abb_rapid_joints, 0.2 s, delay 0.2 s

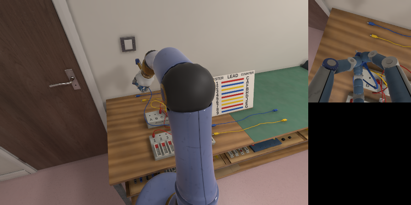R joints -12 18 -15 96 24 39 87, 631 42 1040, 49 17 -85, -15 -95 -27, 2, tips 0 -4 142, 12 3 145, -10 2 145. Torso joints 480. Base. Head -15 44. Camera 19 130 1509, 70 -19 -69, -26 -97 0
MoveAbsJ [-12.1,17.9,-15.0,96.2,24.1,38.7,86.7], vmax, fine, tool0;
g_MoveTo 2.0;
Set_thumb [0.0,-3.8,141.9];
Set_index [12.2,2.9,145.1];
Set_middle [-10.4,2.3,144.9];
Set_torso [480.3];
Set_base [0.0,0.0,0.0];
Set_head [-15.1,43.9];

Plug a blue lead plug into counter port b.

MoveAbsJ [-20.8,14.0,-20.3,99.9,-0.1,41.3,87.5], vmax, fine, tool0;
g_MoveTo 15.0;
Set_thumb [0.0,6.8,134.9];
Set_index [-18.9,-5.9,123.1];
Set_middle [18.6,-7.7,123.9];
Set_base [-0.1,0.0,0.0];
